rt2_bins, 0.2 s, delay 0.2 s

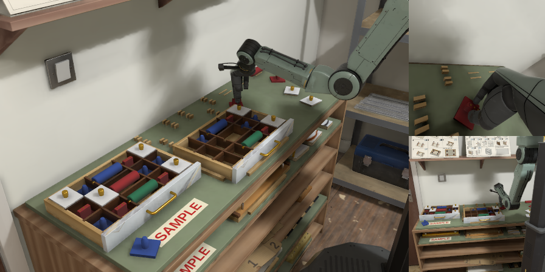R 608 -265 63, 0 0 -100, 29 -96 0, 7, tips 19 37 149, 21 74 151, 8 52 90, -13 48 79. Base. Camera 392 1222 777, 20 -84 -51, -97 -23 -1

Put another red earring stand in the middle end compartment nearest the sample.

0 128 128 128 128 128 128 255 128 130 128 128 125 128 128 128 128 128 128 128 128 128 128
